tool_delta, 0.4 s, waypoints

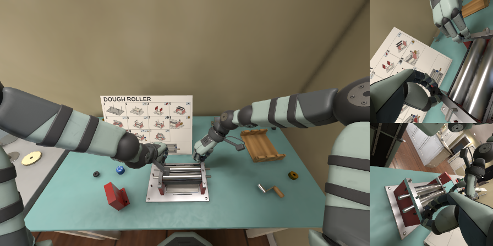R 72 505 289, 0 100 1, -92 1 -38, 16, tips 11 25 104, 21 53 105, 6 54 105, -8 34 52. L -94 504 285, -1 100 0, -29 0 -96, 15, tips 13 -26 104, 21 -53 105, 4 -54 105, -8 -34 52. Base. Camera 1480, 0 71 70, 100 0 0

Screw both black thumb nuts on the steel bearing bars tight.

R500500499500501589486t504513496i497491497m499493498r500500497 L499499501501500591486t502478491i497512496m500510496r500500497 B500500500
